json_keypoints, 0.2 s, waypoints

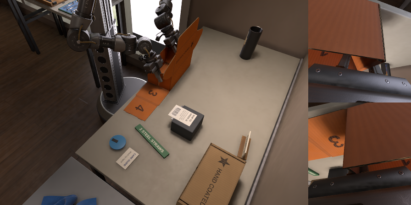R 336 -353 63, 46 -17 -87, 33 94 -1, 2. L 412 -120 87, 58 -17 -80, 33 94 5, 41. Base. Camera 463 -1210 884, -12 64 -76, 98 20 1
{"right": {"points": [280.9, -332.8, 168.2, 332.1, -363.4, 63.5, 339.5, -342.2, 63.3]}, "left": {"points": [342.0, -99.9, 182.5, 421.8, -91.3, 88.3, 401.5, -148.5, 85.5]}, "base": [0.0, 0.0, 0.000]}

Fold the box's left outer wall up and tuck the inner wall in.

{"right": {"points": [281.3, -333.6, 162.5, 334.2, -363.4, 58.5, 340.5, -344.5, 58.2]}, "left": {"points": [353.1, -99.1, 176.9, 431.4, -82.8, 82.8, 412.1, -136.7, 75.2]}, "base": [0.0, 0.0, -0.001]}
